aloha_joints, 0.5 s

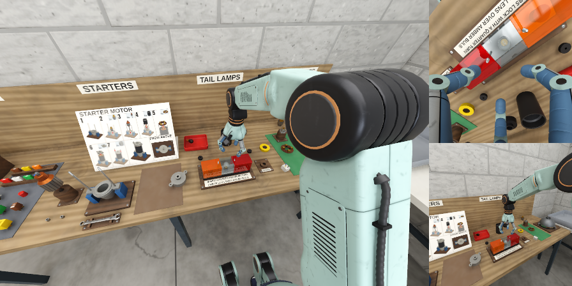R joints -1 18 90 0 62 -20, 495 9 134, -1 0 -100, 93 36 -1, 68, tips 0 -41 147, 36 21 147, -37 21 147. Torso joints 160. Base. Camera 61 192 615, 71 -16 -69, -22 -98 0
[-0.018, 0.305, 1.565, -0.003, 1.083, -0.350, 0.48, 0.000, -0.041, 0.147, 0.036, 0.021, 0.147, -0.037, 0.021, 0.147, 0.160, 0.000, 0.000, 0.000]

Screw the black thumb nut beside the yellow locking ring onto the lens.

[0.167, 0.472, 1.293, 0.033, 1.187, -1.562, 0.28, 0.000, -0.027, 0.147, 0.024, 0.014, 0.147, -0.024, 0.014, 0.147, 0.160, 0.000, 0.000, 0.000]
